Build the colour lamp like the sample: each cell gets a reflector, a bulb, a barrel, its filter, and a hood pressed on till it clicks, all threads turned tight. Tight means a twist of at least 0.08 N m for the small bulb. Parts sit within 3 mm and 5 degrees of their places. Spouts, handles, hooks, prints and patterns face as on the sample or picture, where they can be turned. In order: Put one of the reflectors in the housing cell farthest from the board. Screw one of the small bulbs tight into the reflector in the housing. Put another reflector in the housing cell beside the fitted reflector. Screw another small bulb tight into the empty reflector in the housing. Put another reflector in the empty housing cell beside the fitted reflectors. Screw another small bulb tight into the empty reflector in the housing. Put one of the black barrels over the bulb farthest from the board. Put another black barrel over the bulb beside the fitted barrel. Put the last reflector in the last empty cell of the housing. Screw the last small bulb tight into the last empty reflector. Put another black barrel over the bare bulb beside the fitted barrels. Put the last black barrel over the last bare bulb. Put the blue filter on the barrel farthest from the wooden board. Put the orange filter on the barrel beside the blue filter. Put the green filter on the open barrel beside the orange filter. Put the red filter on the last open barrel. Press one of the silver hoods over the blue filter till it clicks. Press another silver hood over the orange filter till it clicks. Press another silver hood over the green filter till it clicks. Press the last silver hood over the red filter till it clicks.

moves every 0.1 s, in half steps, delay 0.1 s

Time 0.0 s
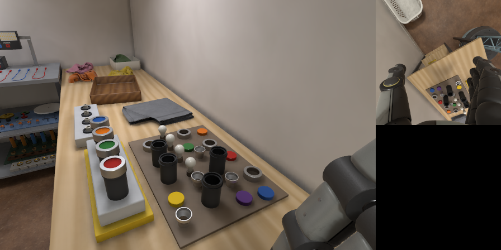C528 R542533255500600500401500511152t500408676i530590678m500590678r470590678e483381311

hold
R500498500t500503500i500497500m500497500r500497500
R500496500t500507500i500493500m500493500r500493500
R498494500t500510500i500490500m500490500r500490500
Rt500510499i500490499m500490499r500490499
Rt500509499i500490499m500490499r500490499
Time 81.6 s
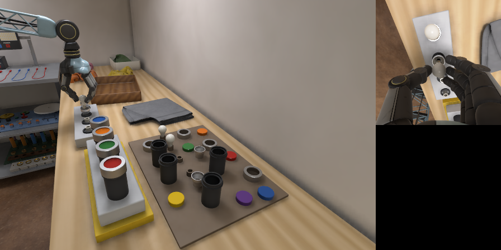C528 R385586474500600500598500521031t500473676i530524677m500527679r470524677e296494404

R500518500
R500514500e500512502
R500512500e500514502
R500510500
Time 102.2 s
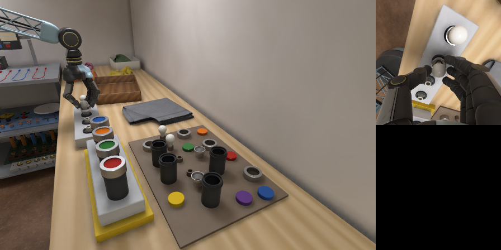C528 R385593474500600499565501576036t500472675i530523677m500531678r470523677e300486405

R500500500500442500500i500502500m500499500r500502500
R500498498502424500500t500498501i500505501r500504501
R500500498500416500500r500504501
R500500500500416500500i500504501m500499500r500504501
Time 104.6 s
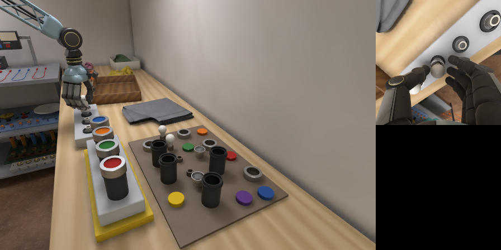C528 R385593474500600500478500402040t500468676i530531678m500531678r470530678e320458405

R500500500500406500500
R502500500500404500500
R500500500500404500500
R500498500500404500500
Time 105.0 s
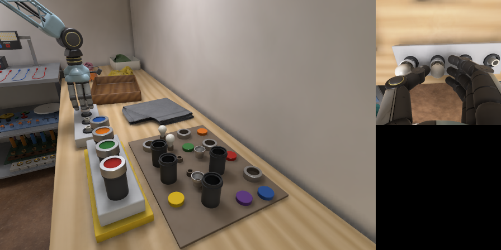C528 R385593474500600499544499410040t500468676i530531678m500531678r470530678e329450405

R500498500500402500500
R500498500500400500500
R500500500500400500500
R500500500500400500500
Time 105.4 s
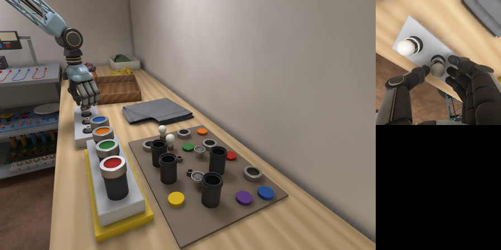C528 R385593474500600500592499461040t500468676i530531678m500531678r470530678e337444404

R500500500500400502500
R500498498500398502500
R502498500500396500500
R500498500500394500500
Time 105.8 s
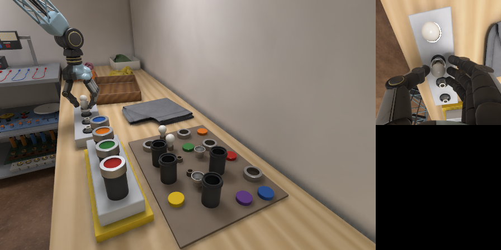C528 R385593474500600500595500532040t500468676i530531678m500531678r470530678e348439404

R500500500500396500500
R502500498500430500500
R502500500500472500500
hold
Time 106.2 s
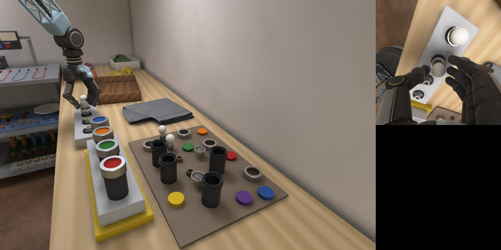C528 R385593474500600500560500580040t500468676i530531678m500531678r470530678e358436403

R498500500500500500500
hold
Rt500501500i500499500m500498500r500499500
R498500498500502500500t500505500i500496500m500495500r500495500
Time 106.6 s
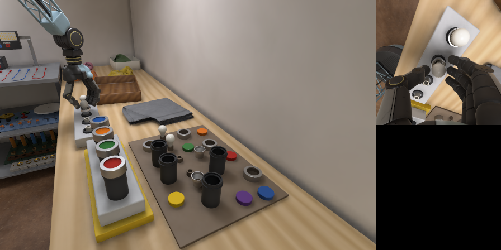C528 R385593474500600500560500580039t500468676i530531678m500531678r470530678e358436403

Rt500508500i500492500m500491500r500492500
R498498498500506500500t500510500i500490500m500489500r500489500
R498498498500508502500t500501500i500501500m500498499r500500499
R498500498500520502500t500505498i500500499m500495498r500500499
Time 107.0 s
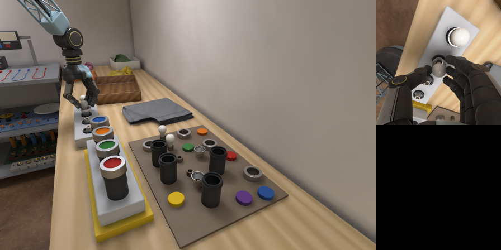C528 R385593474500600500562500578030t500473676i530523678m500527680r470522678e358436403

R500502500500534500500t500512495i500498498m500490496r500498498
R500500500500562500500t500516494i500493498m500487496r500493498
R498500502500588500500t500515494
R500500502500602500500t500516494i500494499m500485496r500494499
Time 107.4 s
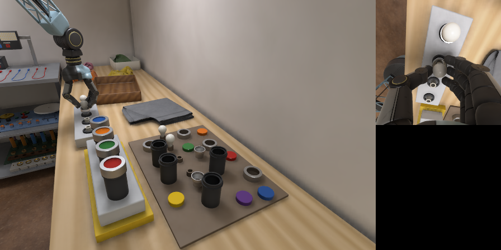C528 R384593474500600500584501554028t500476675i530520676m500528679r470519676e354437403

R502498502500604500500t500516494m500484495r500496499
R502498502500604500500i500497499
R504500503500602500500r500498500
R504498503500602500500i500498500m500483496
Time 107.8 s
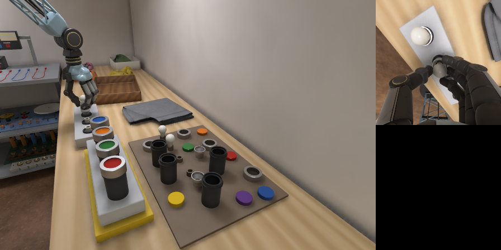C528 R384593474499600500599501483028t500476675i530516675m500528679r470515675e343441404

R504498501500602500500t500516494i500499500
R504500501498600500500
R504500499498598500500
R506500499500596500500
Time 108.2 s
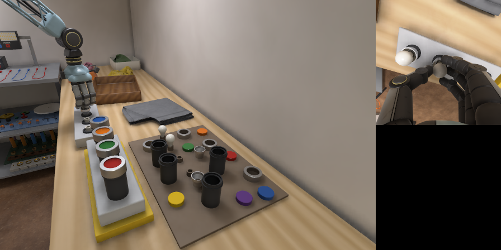C528 R384593475499600499563500422028t500476675i530515675m500528679r470513675e333447405

R507500497500596498500
R507500497500596498500
R505500497500596500500
R505500495500594500500
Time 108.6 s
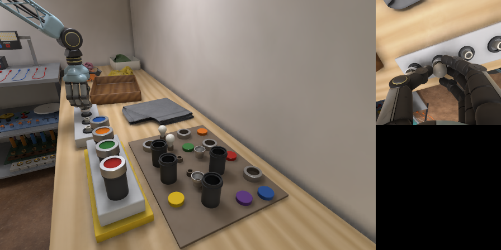C528 R385593475500600500499500400028t500476675i530515675m500528679r470513675e325454405

R505500495500592500500
R505500495500592500500
R505500493500592500500
R503500492500592500500
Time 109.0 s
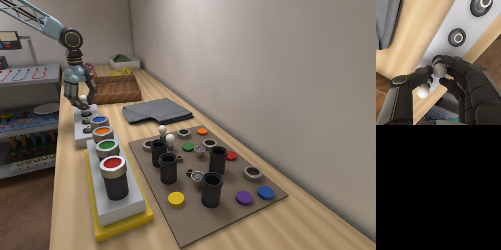C528 R385593475500600500437500422028t500476675i530515675m500528679r470513675e318460406

R503500492498592500500i500499500m500482495r500499500
R501500492498592500500
R501502492500590500500
R501500492500588500500
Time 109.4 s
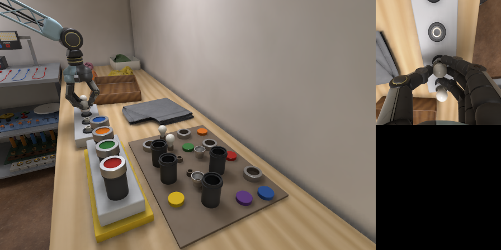C528 R386593475500600500403500477028t500476675i530514675m500528679r470513675e313466406

R499502492500588500500
R499502492498588500500
R497500493500588500500
R497502493500588500500
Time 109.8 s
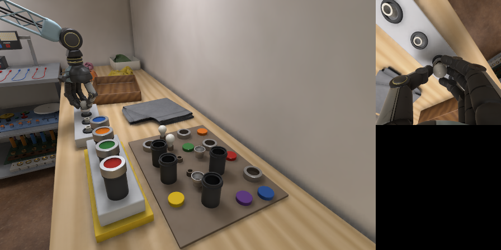C528 R386593474500600500408500538028t500477675i530514675m500528679r470513675e309472406

R497502493500590500500t500517495i500499500m500481494
R497502495498590500500
R497502495498588500500
R496502497500588500500
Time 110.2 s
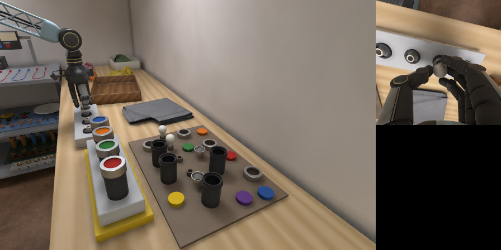C528 R386593474500600500449500586027t500477675i530513675m500529679r470513675e305477405

R496502497500588502500
R496502499500588502500
R498502500500586500500
R498502500500586500500
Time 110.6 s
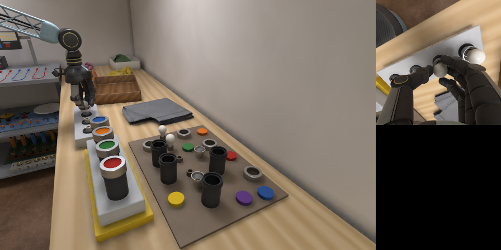C528 R385593473500600500509500600028t500478676i530513675m500529679r470513675e303481405

R498502502500576500500e490524500
R500502502500558500500
R500502502500542500500
R500502500500536500500
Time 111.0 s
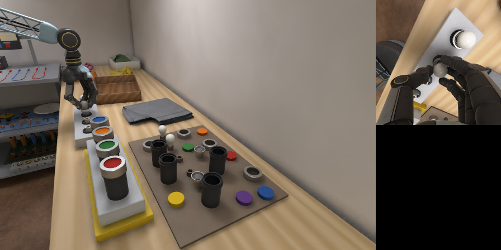C528 R384593473500600500555500583027t500478676i530513675m500529679r470513675e300485405

R502502500500528500500
R502502500500516500500
Rt500515494m500479494r500499500
hold
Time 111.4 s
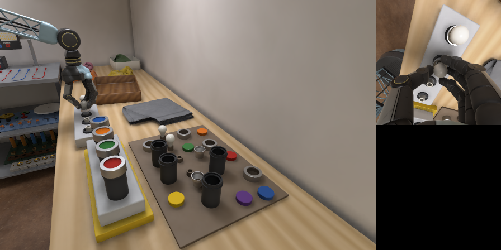C528 R384593474500600500568500573027t500478676i530513675m500529679r470512675e300486405

hold
R504502503t500508497m500488497
R506502503t500501500m500499500r500501500
R506502503500498500500t500499500i500501500m500501500
R504502503500496500500r500502500
R504502501500494500500i500502500m500502500r500502500
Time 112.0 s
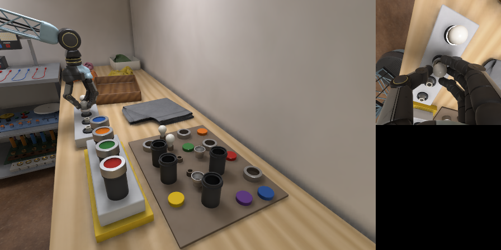C528 R385593474500600500568500573030t500475676i530513675m500529680r470512675e300486405

R504502501500490500500t500501499i500502500r500502500
R502502500500478500500t500498499i500505500m500505500r500505500
R502502500500464500500t500493499i500512502m500506499r500513502
R502500498500442500500t500492499i500513502m500503499r500514502
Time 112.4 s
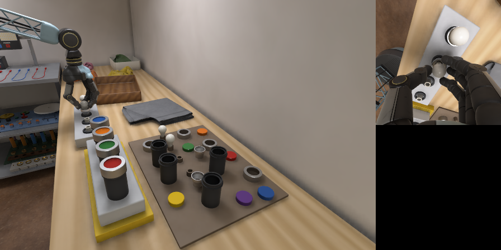C528 R385594474500600500562500578035t500473676i530516675m500532680r470515675e301486405

R502500498500424500500t500494500i500510502m500500499r500511502
R500500498500414500500t500498500i500506501m500498499r500506501e504486499
R500500500500412500500i500503501m500497500r500503501
R500500500500412500500m500496500
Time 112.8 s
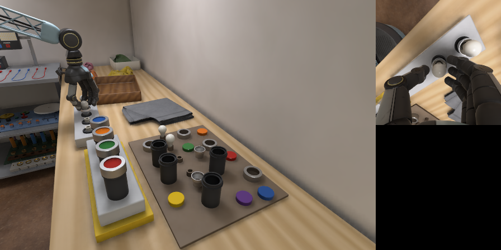C528 R385594474500600500518500598044t500466675i530528677m500534678r470529677e302483405

R500500500500412500500m500497500
R502500500500412498500i500501500r500501500
R500498500500412500500
R500498500500412500500
